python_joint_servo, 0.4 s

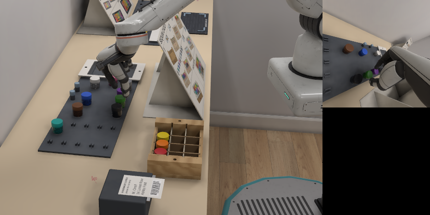R joints -15 46 77 -70 83 68, 713 17 77, -23 -19 -96, 50 -87 5, 23, tips 21 36 177, 22 98 178, 9 62 105, -14 57 94, -30 56 84. Torso joints 523. Base. Camera 801 1549 859, -13 -86 -49, -99 13 2
arm.servo_j([-0.265, 0.797, 1.337, -1.224, 1.454, 1.178])
arm.gripper.move(0.023)
arm.move_thumb(0.021, 0.036, 0.177)
arm.move_index(0.022, 0.098, 0.178)
arm.move_middle(0.009, 0.062, 0.105)
arm.move_ring(-0.014, 0.057, 0.094)
arm.move_little(-0.030, 0.056, 0.084)
torso.move(0.523)
base.move(0.000, 0.000, 0.000)

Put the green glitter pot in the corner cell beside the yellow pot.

arm.servo_j([-0.263, 0.798, 1.350, -1.216, 1.426, 1.192])
arm.move_thumb(0.022, 0.035, 0.177)
arm.move_index(0.021, 0.097, 0.178)
